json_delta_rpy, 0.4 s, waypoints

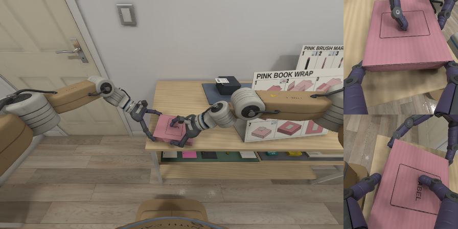R 410 -2 38, 18 68 -71, 96 1 26, 67, tips 0 -42 142, 0 41 143. L 472 65 20, -15 -76 -63, -98 20 0, 126, tips 0 83 141, 0 -66 148. Base. Head 0 46. Camera 113 0 468, 69 0 -72, 0 -100 0

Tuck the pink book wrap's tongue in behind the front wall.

{"right": {"position": {"x": 2.2, "y": -0.8, "z": -4.6}, "rotation": {"roll": 0.1, "pitch": -0.8, "yaw": -0.4}, "grip": 0.51, "thumb": {"thumb_x": 0.0, "thumb_y": 2.7, "thumb_z": 0.0}, "index": {"index_x": 0.0, "index_y": -0.3, "index_z": 0.1}}, "left": {"position": {"x": -1.7, "y": -0.4, "z": -1.3}, "rotation": {"roll": 0.1, "pitch": 0.1, "yaw": -0.3}, "grip": 0.93, "thumb": {"thumb_x": 0.0, "thumb_y": -7.8, "thumb_z": 3.5}, "index": {"index_x": 0.0, "index_y": 22.1, "index_z": 3.8}}, "head": {"pan": 0.2, "tilt": 0.0}}
